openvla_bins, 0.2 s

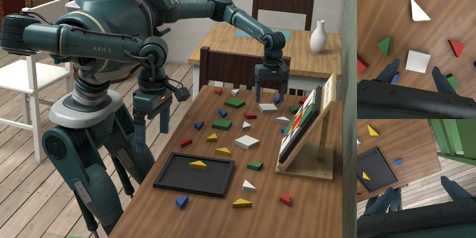R -60 44 1349, -2 91 41, -42 37 -83, 110. L 325 -74 2053, -1 91 41, -99 5 -13, 77. Base. Camera 818, 2 -91 -41

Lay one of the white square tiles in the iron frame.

128 128 128 128 128 128 255 127 134 129 129 129 131 160 128 128 128
